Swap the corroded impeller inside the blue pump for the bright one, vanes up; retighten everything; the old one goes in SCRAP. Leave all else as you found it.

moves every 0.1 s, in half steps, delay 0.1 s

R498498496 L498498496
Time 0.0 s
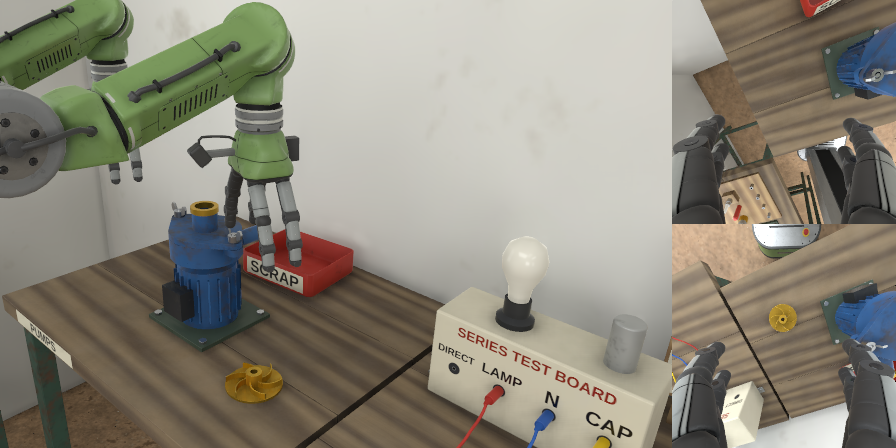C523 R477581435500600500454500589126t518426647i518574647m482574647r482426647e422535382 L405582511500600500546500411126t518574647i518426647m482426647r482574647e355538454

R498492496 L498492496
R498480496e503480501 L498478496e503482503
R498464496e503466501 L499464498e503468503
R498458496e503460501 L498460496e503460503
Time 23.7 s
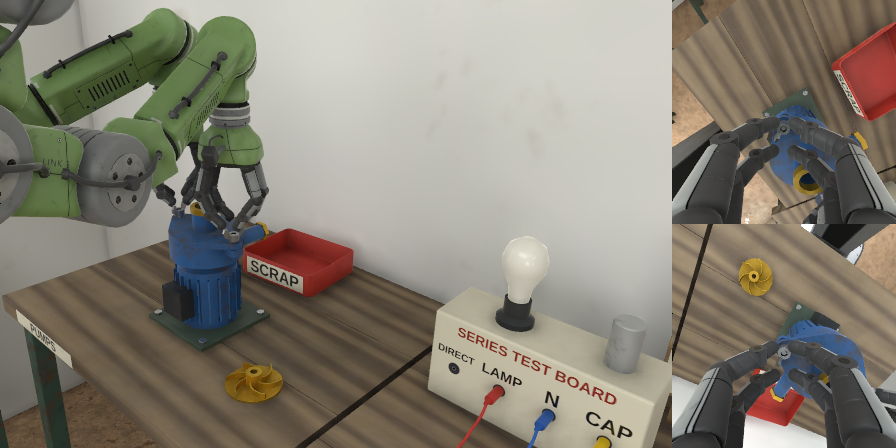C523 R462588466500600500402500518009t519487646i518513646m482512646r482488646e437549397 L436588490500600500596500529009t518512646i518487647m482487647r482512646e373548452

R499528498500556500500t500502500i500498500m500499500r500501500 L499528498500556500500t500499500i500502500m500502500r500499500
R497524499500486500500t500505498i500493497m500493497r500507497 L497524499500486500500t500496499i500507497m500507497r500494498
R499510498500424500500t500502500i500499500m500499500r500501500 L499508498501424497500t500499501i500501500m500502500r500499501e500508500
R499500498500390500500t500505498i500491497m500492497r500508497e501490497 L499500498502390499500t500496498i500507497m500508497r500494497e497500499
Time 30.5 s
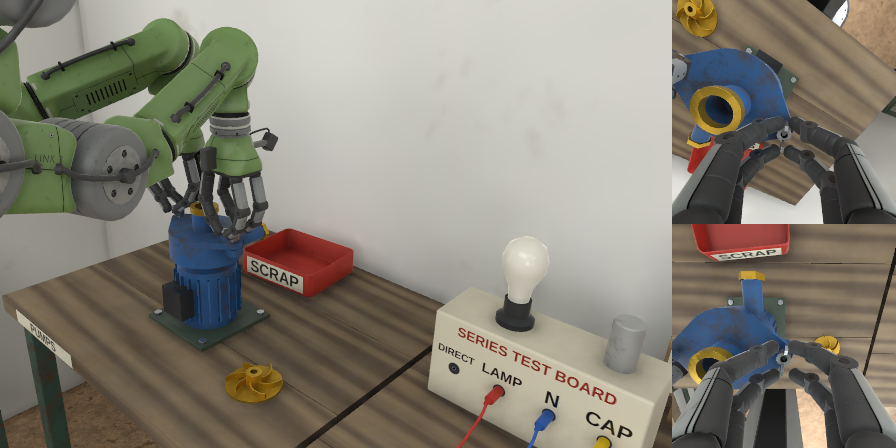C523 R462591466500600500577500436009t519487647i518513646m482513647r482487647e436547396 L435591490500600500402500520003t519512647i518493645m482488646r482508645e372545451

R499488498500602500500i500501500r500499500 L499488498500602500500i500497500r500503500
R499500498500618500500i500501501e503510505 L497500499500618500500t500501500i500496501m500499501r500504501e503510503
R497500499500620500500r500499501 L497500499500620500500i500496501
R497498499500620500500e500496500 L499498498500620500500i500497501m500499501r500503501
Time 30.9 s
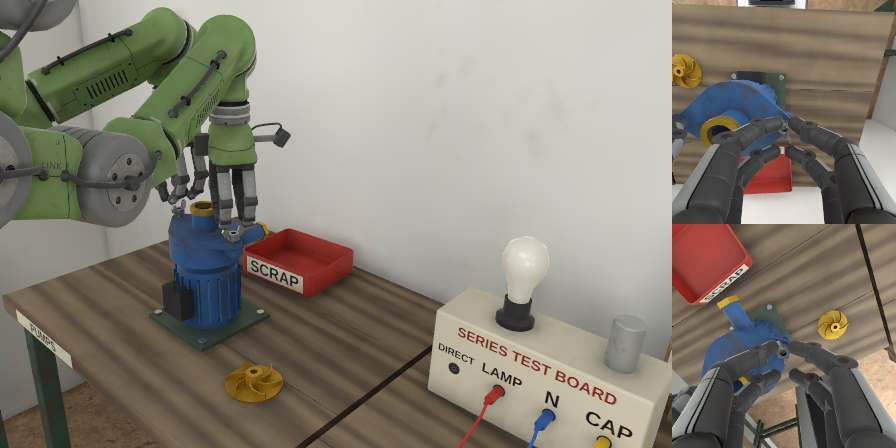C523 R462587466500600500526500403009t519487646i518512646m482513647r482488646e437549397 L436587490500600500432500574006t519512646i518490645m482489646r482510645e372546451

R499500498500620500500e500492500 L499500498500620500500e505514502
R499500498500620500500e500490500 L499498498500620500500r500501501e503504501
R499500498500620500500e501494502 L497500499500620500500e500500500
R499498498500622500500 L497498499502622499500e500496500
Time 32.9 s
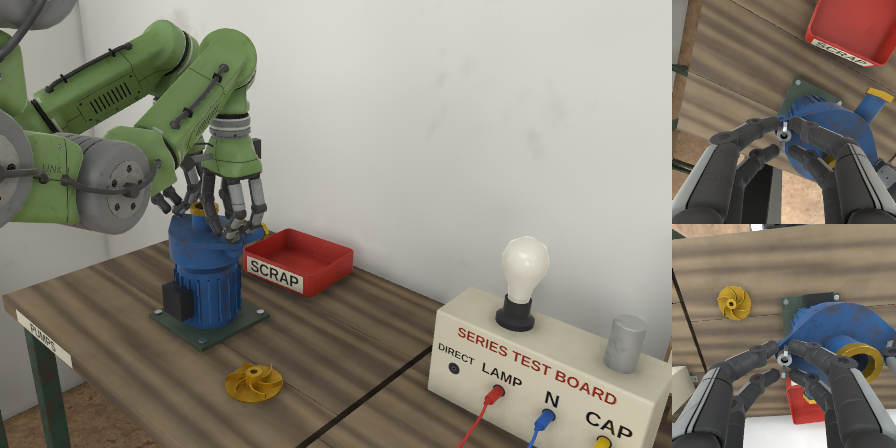C523 R462592466500600500429500571010t519487646i518513647m482513647r482487647e437550397 L435592490500600500595500470009t519513646i518488646m482487647r482513647e373554452

R497498499500408500500t500504498i500492497m500493497r500507497 L499500498500408500500t500496498i500506497m500507497r500492497
R499500498500384500500t500510496i500483493m500485494r500516493 L499498498502386499500t500499500i500501500m500501500r500498500
R499500498500382500500t500514493i500477488m500480489r500523488 L499498498502384499500t500496498i500505498m500508497r500494497
R499498498502382499500t500510495i500482491m500485492r500518491e500494500 L499498498500382500500t500491497i500511496m500514494r500489495
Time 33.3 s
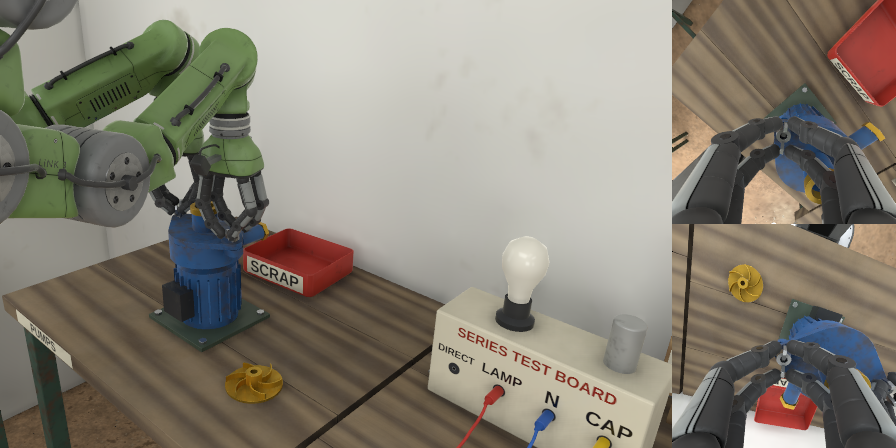C523 R462592466500600500407500537004t519490645i518511646m482509645r482489646e436548396 L436592490500600500599500510004t519511646i518490645m482489646r482509646e373551451

R499496498502384499500t500496503i500504502m500505503r500497502 L499498498499382498500t500487494i500517492m500521490r500483491
R499496498500384500500t500495503i500505502m500506504r500496502e501500502 L499498498499382498500t500490495i500513493m500517491r500486493e497482497
R499498498500382500500t500495503m500506504r500496502e502502504 L499498498502382499500t500493496i500510495m500514493r500490495e499492498
R499500498500382500500t500498501m500503501e501504502 L499498498500384500500t500495498i500507497m500511495r500493497e503500501
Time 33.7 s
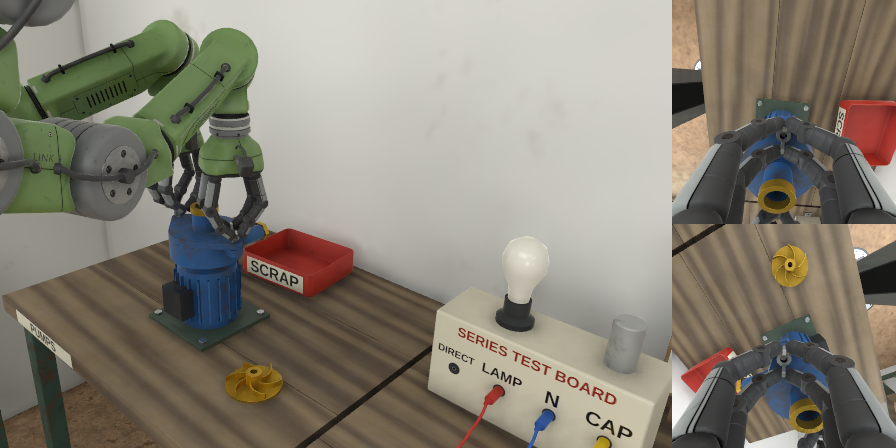C523 R462591466500600500415500448005t519490646i518511647m482510646r482489647e436546396 L435592490500600500551500586000t519508645i518493644m482491646r482506644e371547451

R499500498500382500500t500500499m500500499e500502500 L499498498500384500500t500496498m500510495e503498501
R499500498500382500500t500501499m500499499r500501500e501502502 L499498498500382500500t500495498e501498502
R499500498500382500500r500502499e501502502 L499498498500382500500m500510496e503500501
R499500498500382500500i500498499r500503499e500500500 L499498498500382500500e503502501
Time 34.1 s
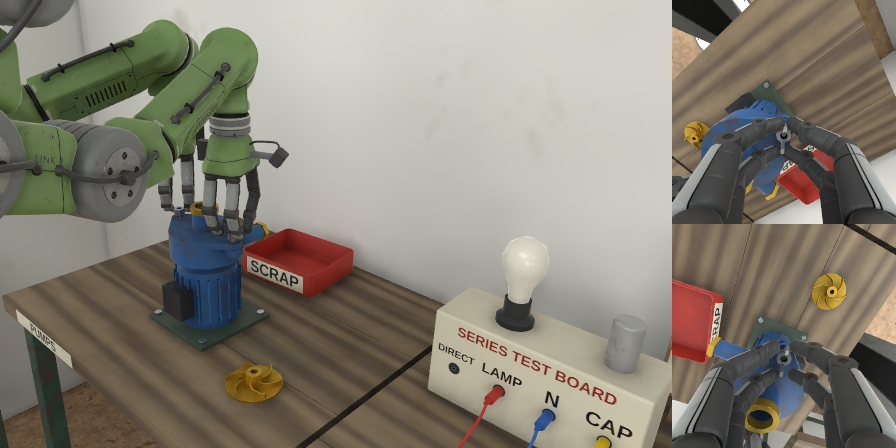C523 R462591466500600500481500402009t519488647i518514647m482512647r482486648e436547396 L435592490500600500471500596000t519509645i518493644m482491646r482506644e371546451

R499498498502384499500t500498500i500499499m500501500r500501499e500500500 L499498498499382498500t500496498i500505498m500508497r500494497e501500502
R499498498502382499500r500501499e500498500 L499498498499382498500t500499499i500502499m500503499r500498499e501498502
R499496498500394500500e500498500 L499494498500394500500t500501500i500499500m500499500r500501500e503498501
R499482498500446500500i500498499m500501500r500502499e502498504 L500480500500448500500
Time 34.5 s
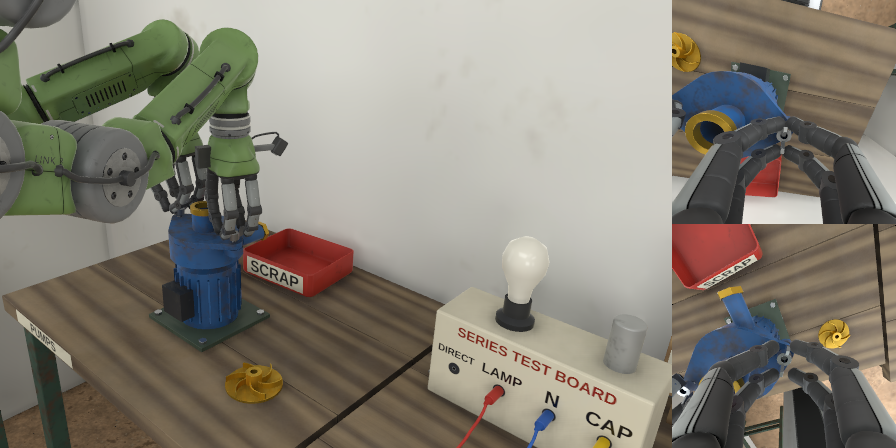C523 R462592466500600500550500414011t519488647i518515647m482512647r482486647e436547396 L435592490500600500415500553000t519510645i518493644m482490646r482506644e371546451

R499468498500512500500i500497499e503500507 L500468500502512499500e506498504
R499472498500568500500r500503499 L499474498500568500500
R499488498500602500500i500499500r500501500 L498490496501602502500i500498501m500499500r500503501
R499498498500618500500e503510505 L499498498500616500500t500501500i500496501r500504501e505506502
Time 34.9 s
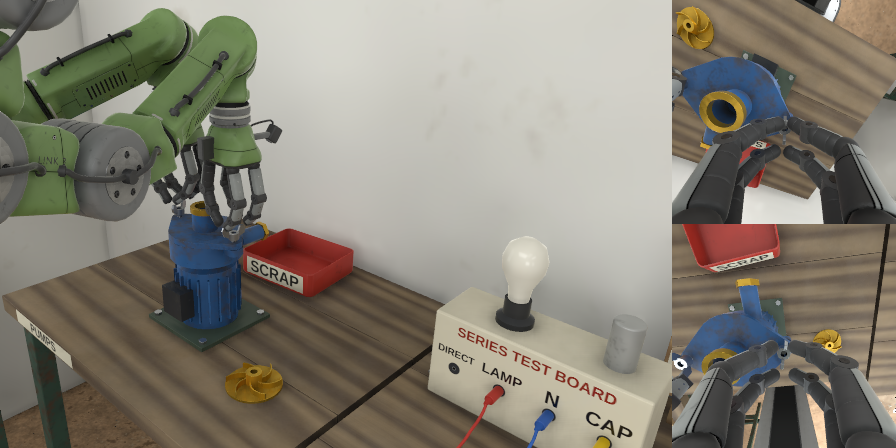C523 R462588466500600500569500428010t519487647i518513647m482513647r482487647e437547397 L436588491501600501405500532002t519511645i518493644m482489646r482507645e372546451

R499500498500620500500r500499500 L499500498500620500500t500502501i500496502r500504502
R497500499500620500500e501498502 L497500499500620500500i500496501m500499500r500503501e503504501
R497500499500620500500e500494500 L497500497500620500500i500498501r500502501e503504501
R498500496500620500500e500494500 L499498498501620502500e500500500
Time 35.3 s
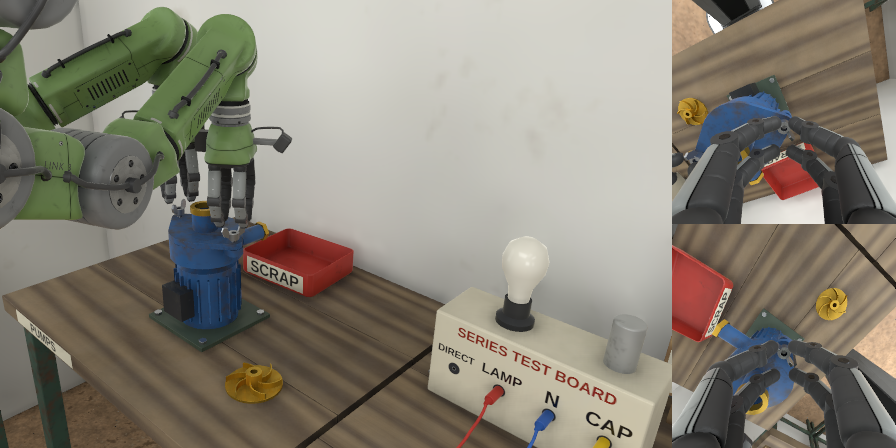C523 R463587466500600500495500400010t519487647i518513647m482513647r482487647e437549397 L436587490500600500458500591007t519512646i518489646m482488646r482511646e373548452

R499498498500620500500e501500502 L499500498503620501500r500501500e503500501
R499498498500620500500e500496500 L499498498500620500500r500501500
R497498499500620500500 L498500496500620500500e500500500
R497500499501620502500e501502502 L499498498500622500500e500498500
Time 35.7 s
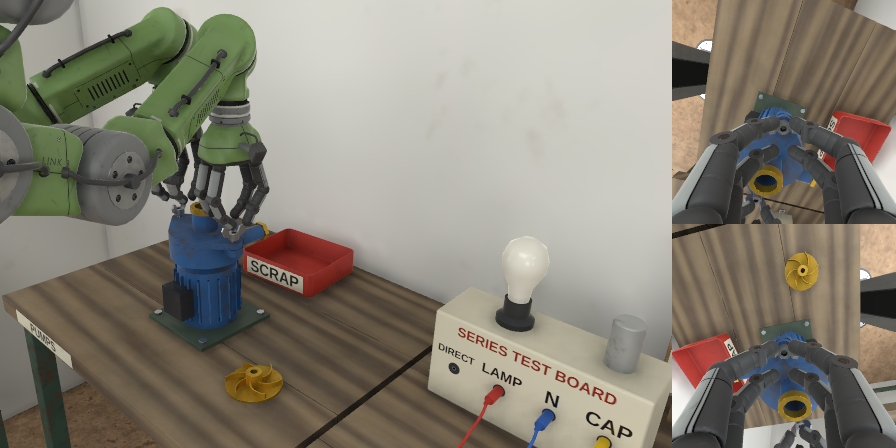C523 R462587466500600500415500447010t519487647i518513647m482513647r482487647e437548397 L436587490500600500550500587009t519513646i518487646m482488646r482512646e373548452

R499498498501622502500e501500502 L497498499500622500500e499496498
R499500498500622500500e499494498 L497498499500620500500
R499502498500616500500 L497502499500616500500
R499516498500592500500e500508500 L499516498500592500500e506516504
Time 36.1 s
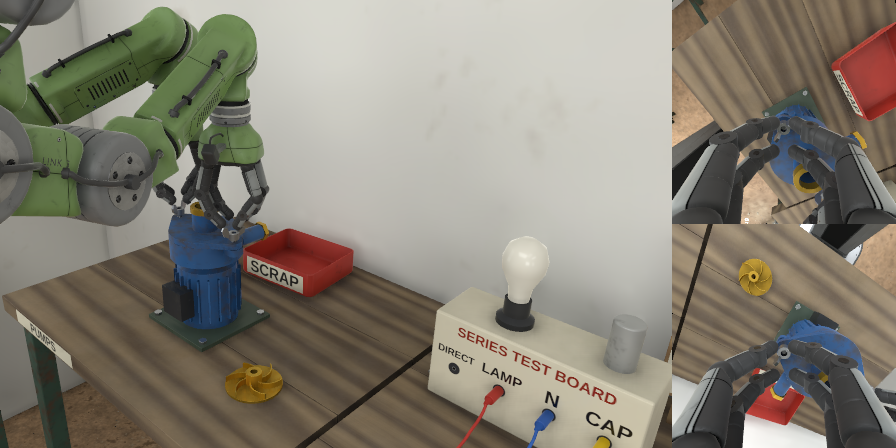C523 R462587466500600500404500528010t519487647i518513647m482513647r482487647e437548397 L435587490500600500598500520009t519513646i518487646m482488646r482513646e373548452

R499528498500556500500t500502500i500498500m500498500r500502500e499502498 L499528498500556500500t500498500i500502500m500501500r500498500e500526500
R497524499500486500500t500505498i500493497m500492497r500507497e497500495 L499524498502486499500t500495498i500507497m500507497r500493497
R499510498500424500500t500506497i500490496m500490496r500509496e498498496 L499508498502424499500t500499500i500501500m500501500r500498500
R499500498500390500500t500506498i500489496m500490496r500511496 L499500498500390500500t500496499i500506498m500506498r500494498
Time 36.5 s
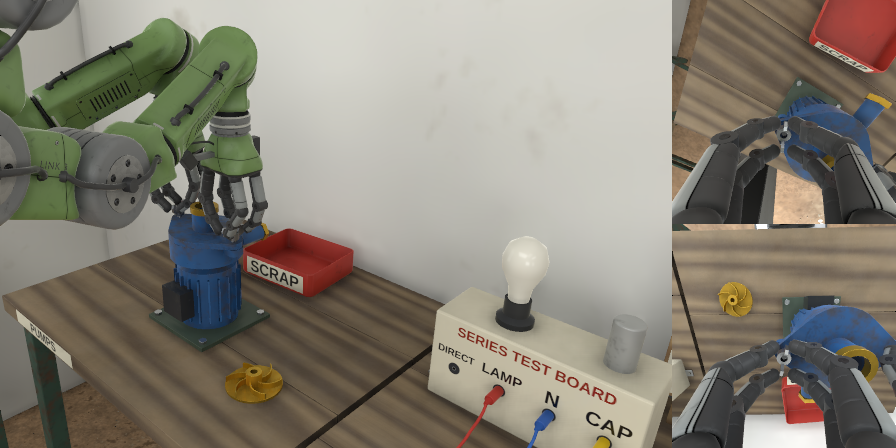C523 R462591466500600500425500566009t519488646i518513647m482512647r482487647e437549397 L435591490500600500597500476007t519512646i518488646m482488646r482512646e373553452

R499498498500384500500t500505499i500490497m500492497r500510497 L499498498499384498500t500491496i500512495m500514494r500488495
R498498496502382499500t500504498i500490495m500491496r500510496e499494498 L499500498499382498500t500486494i500518491m500521490r500482491e495490498
R499498498502382499500t500505498i500489495m500490496r500511495e500502500 L499498498500382500500t500490495i500513494m500515493r500487494e500500500
R499498498500382500500t500506497i500488494m500490495r500512494 L499498498500382500500t500493497i500510496m500511495r500491496
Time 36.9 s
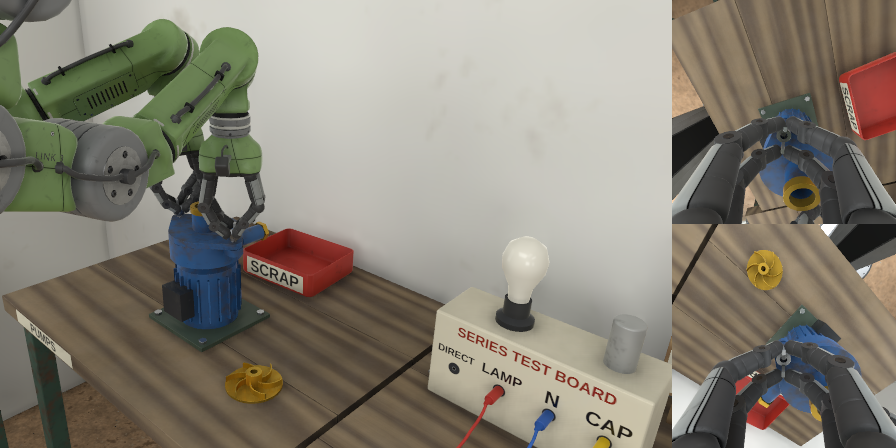C523 R462591466500600500400500497000t519492645i518508646m482507645r482491645e436547396 L435592490500600500587500549000t519509645i518493645m482491645r482506645e372549451

R499498498500382500500t500504498i500491496m500492496r500510496e501498502 L499498498500382500500t500495498i500507497m500508497r500494497
R499498498500382500500t500503499i500493497m500494497r500508497e501506502 L499498498500382500500t500497499i500505498m500506498r500496498e497486499
R499498498502382499500t500502499i500494497r500507497 L499498498500382500500t500497499i500503499m500505499r500497499e503498501
R499498498502382499500i500494498m500495498r500507497e500502500 L499498498500384500500t500498499i500502499m500504499r500499499
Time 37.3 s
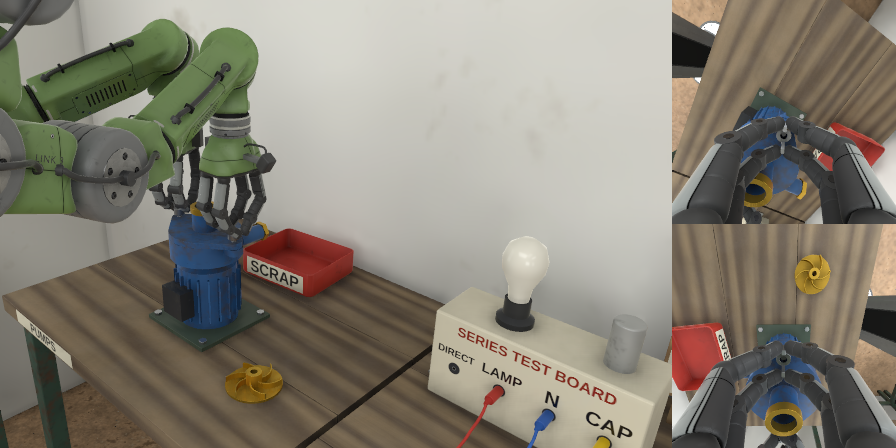C523 R462591466500600500435500424000t519492645i518508645m482506645r482491645e436547396 L435592490500600500522500598000t519509646i518493645m482491645r482506645e371546451

R499498498500382500500i500494498r500506497e500508500 L499498498500382500500t500499499i500501500m500502499r500500499e500496500
R499498498500382500500 L499498498500382500500t500500499i500499500m500501499r500501500e503504501
R500498500500384500500t500502499i500496498m500496498r500505498e500498500 L500498500500382500500
R499498498502384499500t500501500i500499500m500499500r500502500e500502500 L500498500500382500500t500499500m500501500e501500502
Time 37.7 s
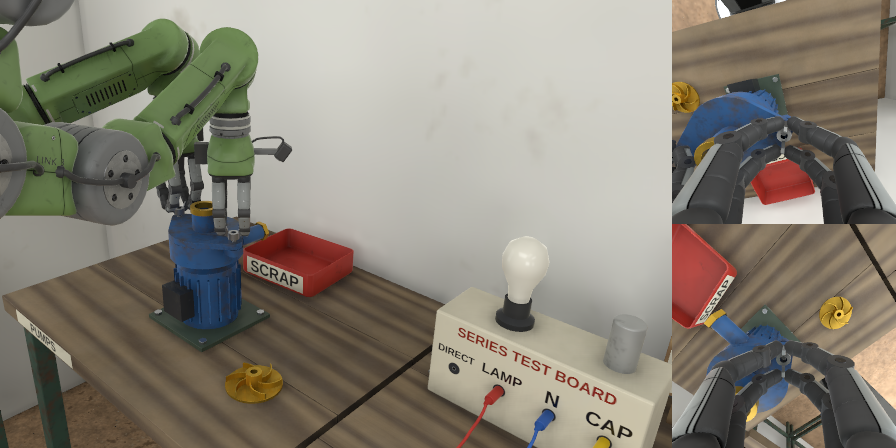C523 R462591466500600500512500401001t519492645i518508645m482507645r482490645e436547396 L435591490500600500443500582002t519510646i518493645m482490646r482508645e372547451

R499498498502390499500t500499500i500501500m500501500r500499500 L499500498500390500500t500499500m500501500
R499500498500428500500m500501500e501500502 L499500498500430500500t500501500i500499500m500499500r500501500e500504500
R497500499500470500500t500499500 L499500498500470500500
hold
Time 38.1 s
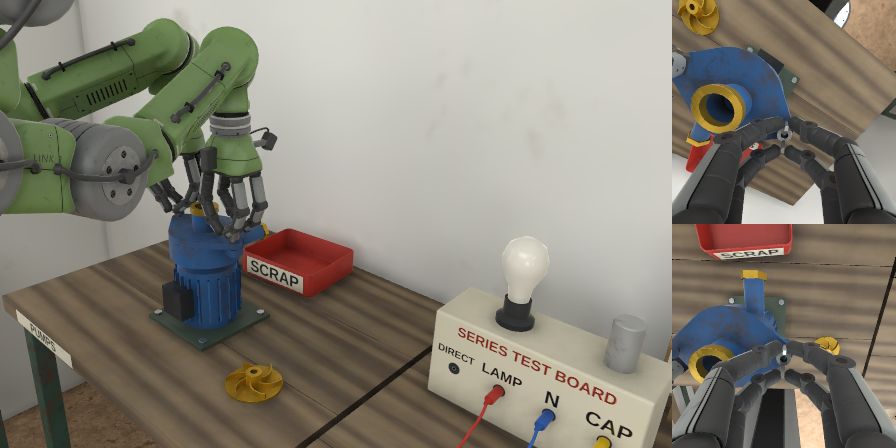C523 R462591466500600500580500440003t519491645i518511646m482508645r482488646e436547396 L436591490500600500401500516004t519512646i518492645m482489646r482508645e372546451

R499498498 Lt500499500
R499496498500504500500 L499496498500504500500
R499482498500520500500i500498499e503502507 L497482499500520500500e503504503
R499470498500540500500 L497468499501542497500t500498499
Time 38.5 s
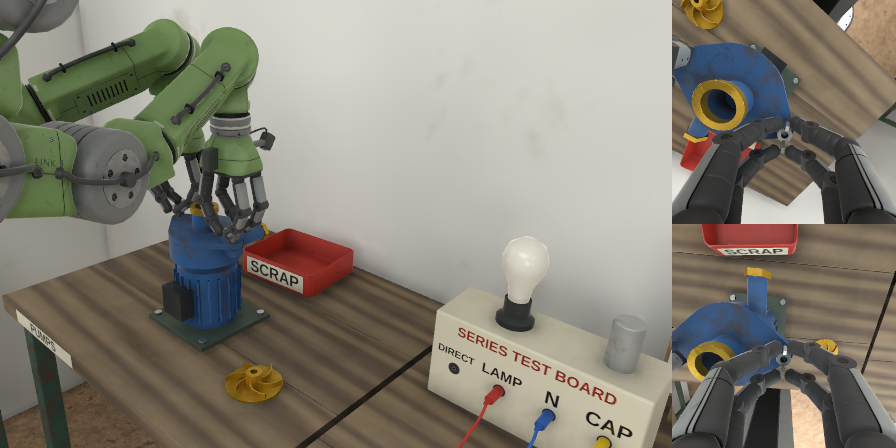C523 R462591466500600500581501442004t519491645i518511646m482508645r482488646e436547396 L436591490500600500401500513006t519513646i518491645m482488646r482509645e372546451

R499474498500574500500r500501500 L499474498502574499500i500499500
R499488498500602500500t500499500i500501500m500502500 L499488498500602500500t500501500i500498501r500502501
R497498499500616500500t500498501i500502501m500504501r500499501 L499498498501618502500i500497501m500499501r500503501
R498500501500620500500t500497501i500503501r500498501e503506505 L499498498500620500500i500497501e503506503
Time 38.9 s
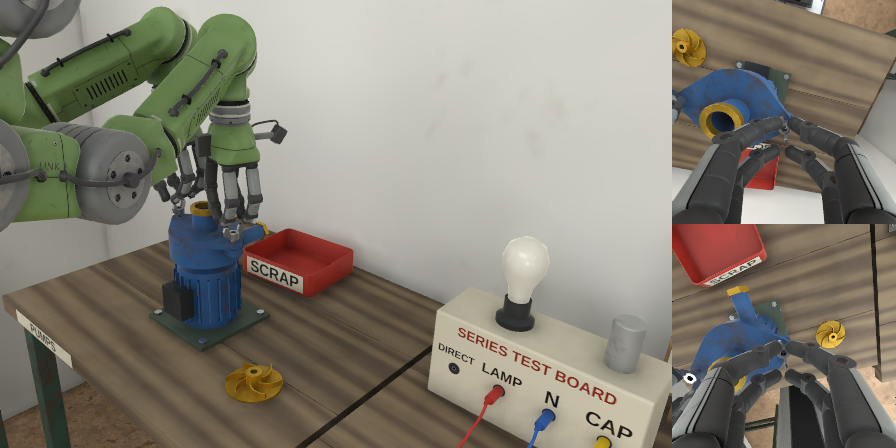C523 R462587466500600501546501411003t519491645i518510645m482508645r482489646e437548397 L436587490500600500418500558005t519511646i518490645m482488646r482509645e373548451

R500500500498620501500m500503501 L499500498501620502500t500501501r500502501
R498500496498620501500t500498501m500502501e501496502 L497500499501620502500e501500502
R498500496500620500500e498498501 L497500499500620500500r500501501e503500501
R497498499500620500500e498496501 L498498496500620500500e500498500
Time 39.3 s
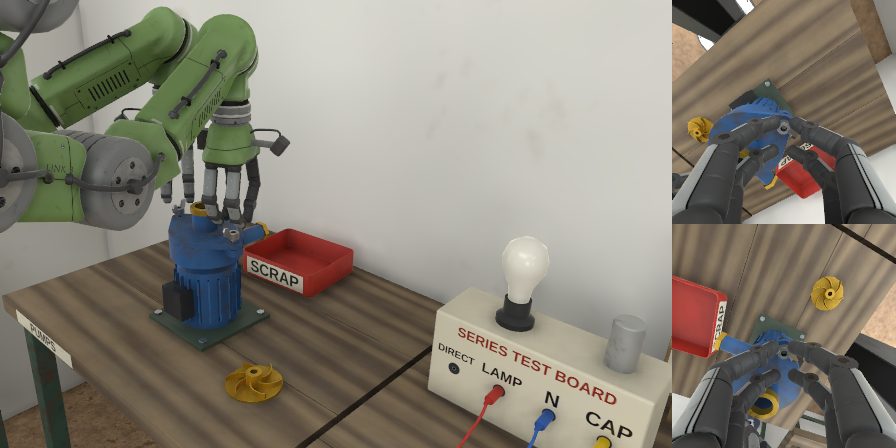C523 R462587466500600500463500407008t519488646i518512646m482512646r482488646e437550398 L436587490500600500490500599009t519513647i518488646m482487647r482512646e373549452

R497500499500620500500e500500500 L498500496500620500500e500502500
R499498498500620500500e501500502 L499498498500620500500e500500500
R499500498500620500500e500502500 L498500501500620500500e500500500
R499500498500620500500e501502502 L497498499502620499500e500502500
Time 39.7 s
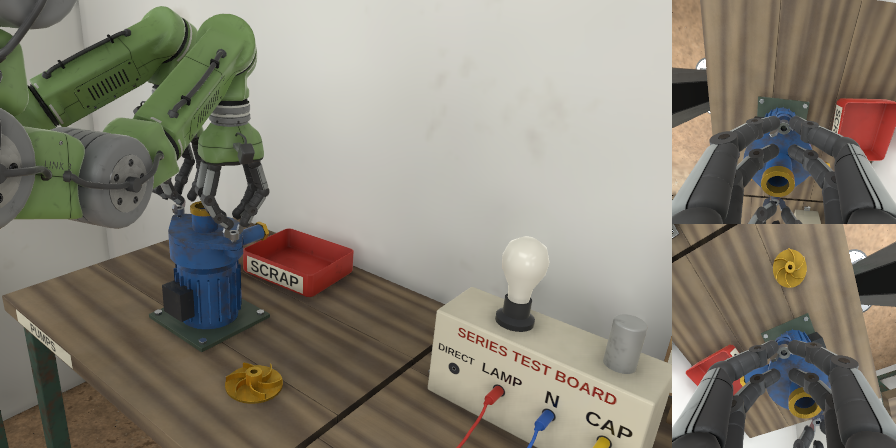C523 R462587466500600500406500466009t519487647i518512646m482513647r482488646e437549398 L436587490500600500568500574009t519513647i518488646m482487647r482513647e373549452

R499498498500622500500e500498500 L499498498502620499500e500502500
R499502498500616500500e499496498 L499502498500616500500
R499516498500592500500 L499516498500594500500
R497528499500556500500t500502500i500498500m500498500r500501500e498512496 L497530499500556500500t500498500i500501501m500502500r500498500
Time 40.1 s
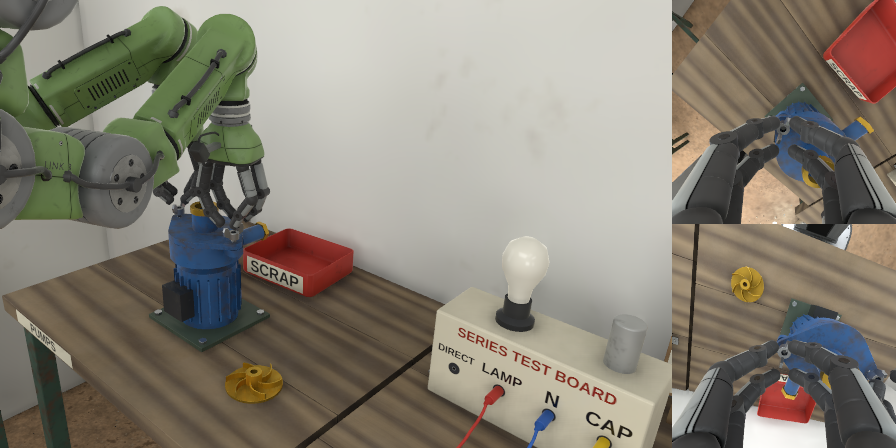C523 R463587466500600500412500547009t519487647i518512646m482513647r482488646e437549398 L436587490500600500600500499009t519513647i518488646m482487647r482513647e373549452

R497522499500490500500t500505498i500494497m500493497r500507497 L499522498500492500500t500495498i500505498m500507497r500493497
R497510499500430500500t500502500i500499500m500499500r500501500 L499510498500432500500t500497500i500501500m500503500r500497500
R499500498502398499500t500505498i500493497m500493497r500507497 L498498496502402499500t500495500i500504500m500500501r500496500
R498498496500390500500t500510495i500484493m500485493r500516492 L498498496502394499500t500501500m500499500
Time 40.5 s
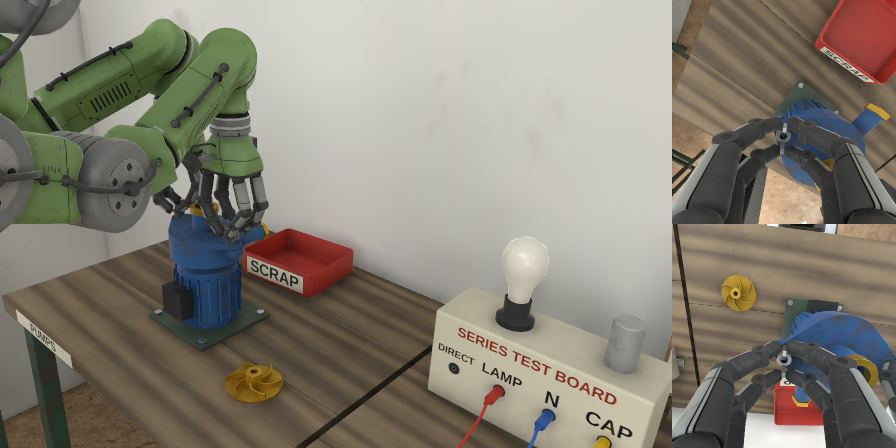C523 R462592467500600500412500548003t519490646i518510645m482509645r482490646e437550397 L436592490500600500600500496004t519510646i518490646m482489646r482508645e373553452

R499498498500390500500t500521488i500469482m500471482r500531481e500494500 L499500498500394500500i500504501r500496501
R499498498500390500500t500530479i500458466m500459466r500543465 L499500498500396500500i500505500r500496500
R499496498500392500500t500531478i500457464m500458464r500545463e501502502 L499498498499396498500t500483493i500519489m500523489r500481489
R499496498500390500500r500544464e501502502 L499498498499396498500t500469483i500535473m500541473r500465473e497490499
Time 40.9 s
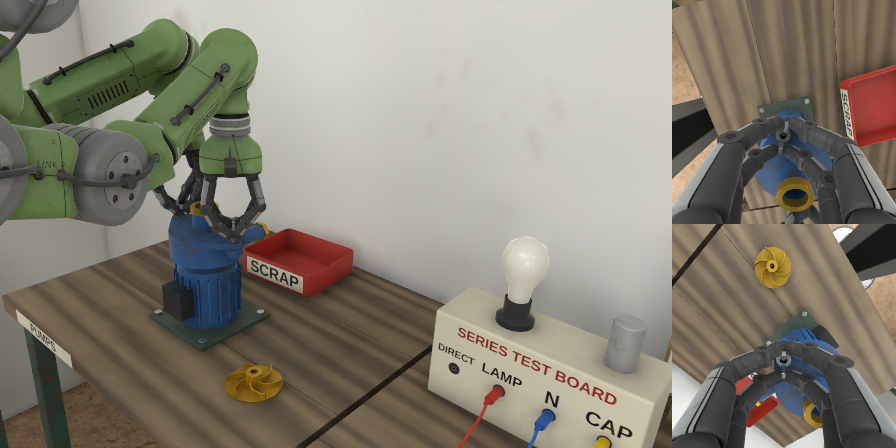C523 R462592466500600500401500483000t519493644i518507644m482506644r482492645e436548396 L436591490500600500582500558003t519512647i518493647m482487647r482506647e372548451

R499496498502390499500e501502502 L499498498500394500500t500462473i500544459m500550459r500457459e501500502
R499496498502390499500r500543464e501502502 L498496496500402500500t500465475i500545459m500548461
R499496498500392500500 L498488496500436500500m500547461r500457460e503500501
R499496498500398500500e501496502 L499478498e506498504
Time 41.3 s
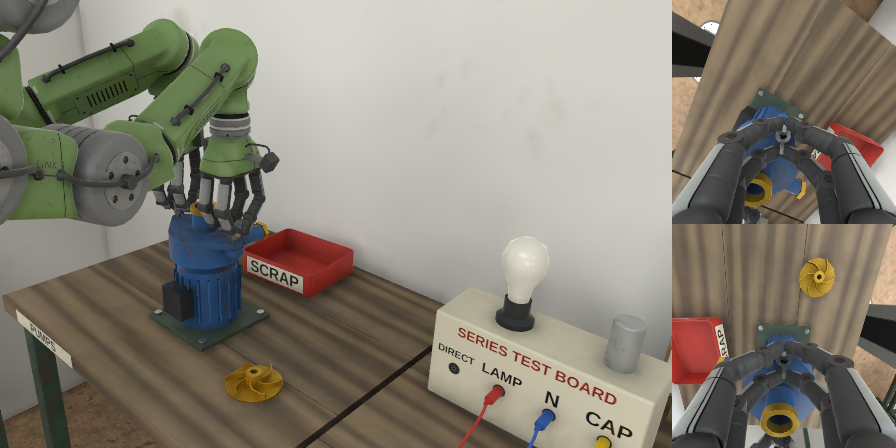C523 R462591466500600500450500414000t519494644i518507644m482506644r482493644e436548396 L436591490500600500514500599000t519507645i518494645m482491645r482504645e372547451

R499488498500432500500 L499470498500496500500m500546462e507498506
R499478498e502496504 L499468498e506492504
R498470496e503496507 L499478498
R498470496e504498509 Li500542462m500547461
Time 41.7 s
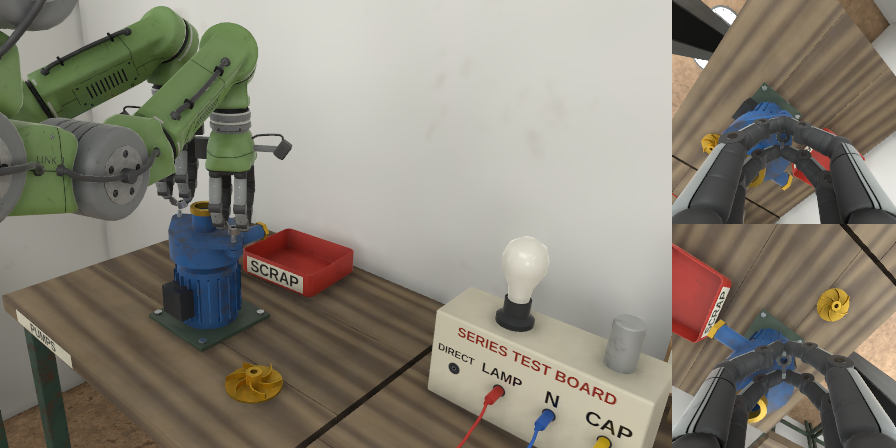C523 R463589466500600500496500400000t519494644i518507644m482506644r482493644e437546396 L436586490500600500502500600000t519504644i518496644m482491645r482504645e372546451

R499478498e503496507 L497498499
Re503498505
Lr500457461
hold
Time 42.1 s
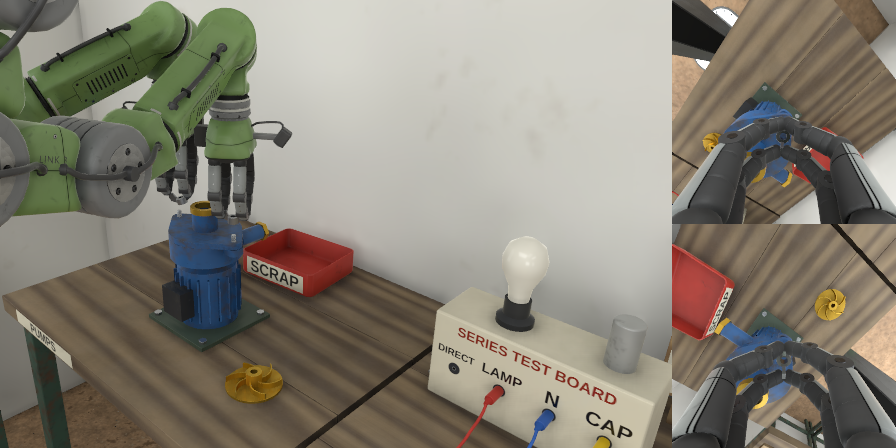C523 R462585466500600500496500400000t519494644i518507644m482506644r482493644e437546397 L435585490500600500502500600000t519504644i518496645m482491645r482504645e373546451

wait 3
Lt499471479i500540465m500545464r500459464
Lt499477484i500533474m500539473r500465473
Lt500483489i500526482m500532481r500472481
Lt500481488i500528480m500534479r500470479
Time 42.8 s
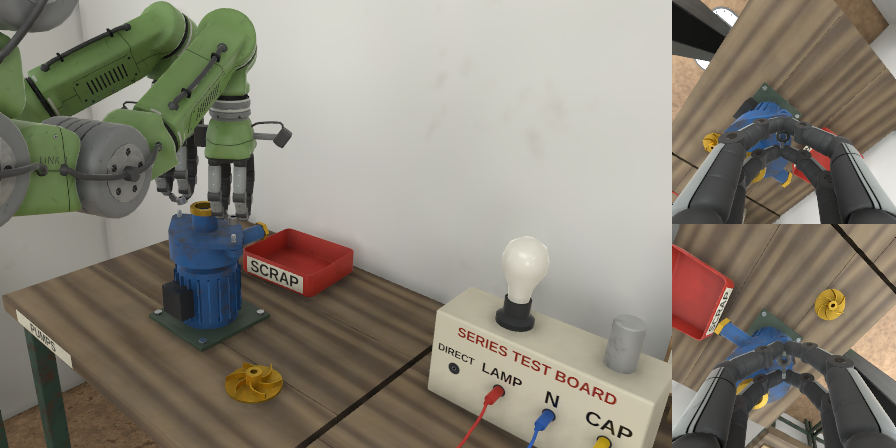C523 R462585466500600500496500400000t519494644i518507644m482506644r482493644e437546397 L435585490500600500503500600000t519504644i518496645m482491645r482504645e373546451

Lt500470476i500542462m500547460r500457460
R503498497 L495498498500498500500t500469477
R527498487 L471494505500482500500i500542463e485504496
R557502476 L443492511500462500500e467506491
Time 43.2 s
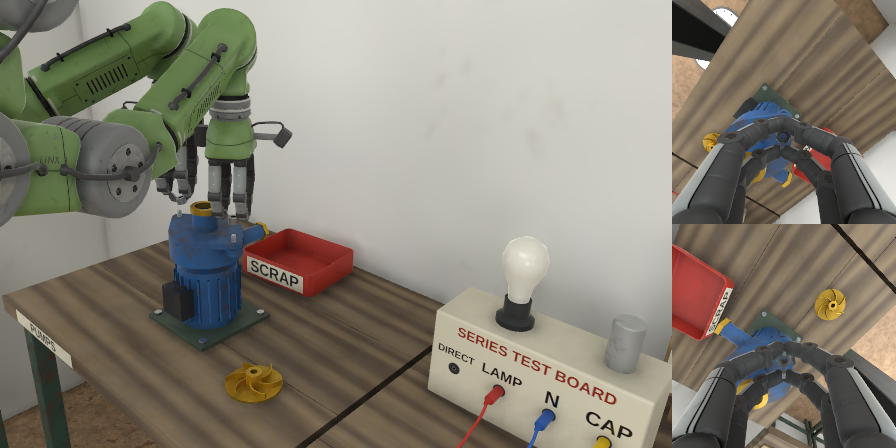C523 R463585466500600500496500400000t519494644i518507644m482506644r482493644e437546397 L435585490500600500502500600000t519504644i518496644m482491645r482504645e373546451

R585514465 L414498518498440501500e450508483
R598534459e515504500 L397510519499428503500i500543463r500457461e445512477
R584570463e515500495 L399542520497430508500e454524477
R561602474e507500492 L415574517495440513500e468528484
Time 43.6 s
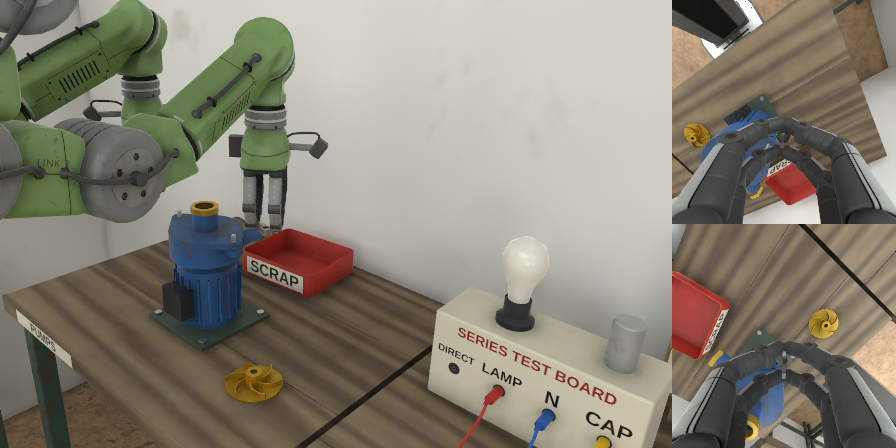C523 R478589460500600500496500400000t519494644i518507644m482506644r482493644e441547396 L420585494500600500466500594000t519504644i518496644m482491645r482504645e363548448

R543622482 L428598516492450515500
R538626487 L437604516490456516500
R533622487 L449606513481464522500t499472479i500540466m500544464r500459464
R529614487 L463606511473472528500t500478485i500533475m500539473r500465473
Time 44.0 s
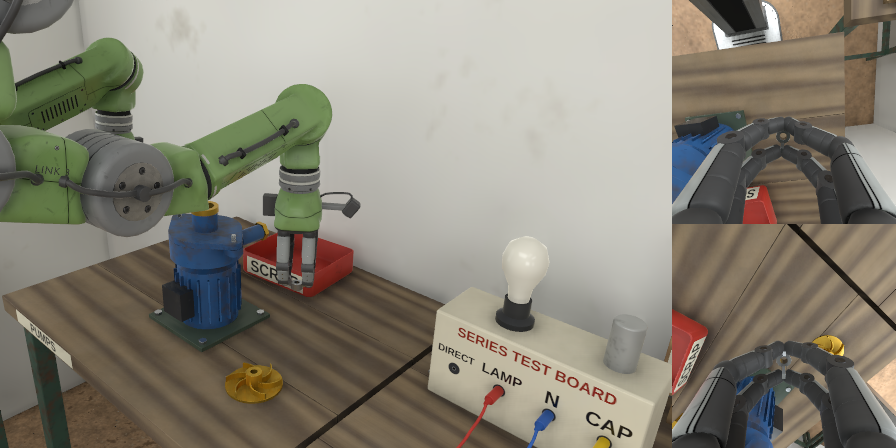C523 R489611456499600499496499400000t519494644i518507644m482506644r482493644e443551395 L404603497492599492433501574000t519504644i518496644m482491645r482504645e358554445

R522592490 L481598507467484533500t500484490i500526483m500532481r500471481
R513570494t500529479i500457463r500543465 L494586505465494534500t500473481i500538468m500544466r500460466
R505550497 L501566502472500526500t500470477i500541463m500547460r500457460
R501542497 L499554498483500515500
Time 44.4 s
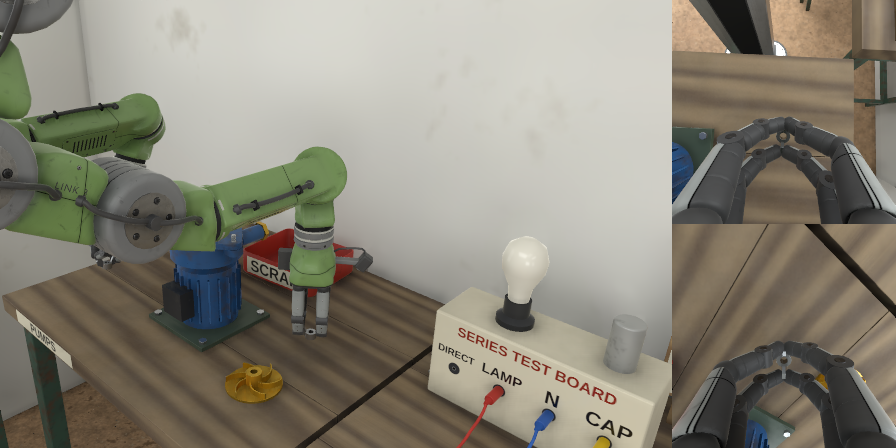C523 R494631455499600500496500400000t519494644i518507644m482506644r482493644e446558396 L399623498473591468424500565000t519505644i518496644m482491646r482504645e368555458

R497522499 L498544496492500506500i500542463
L497536497t499470478r500457461
R496500495 L499520498
Lt499469478
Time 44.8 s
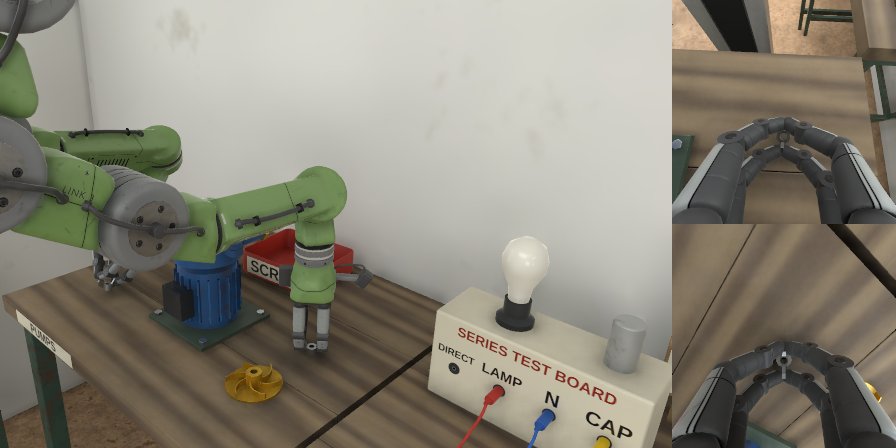C523 R495636455500600500496500400000t519494644i518507644m482506644r482493644e446559396 L399633498467585460424501564000t519504643i518496644m482491645r482504645e373558465

Lt500469478
R500500500
hold
hold
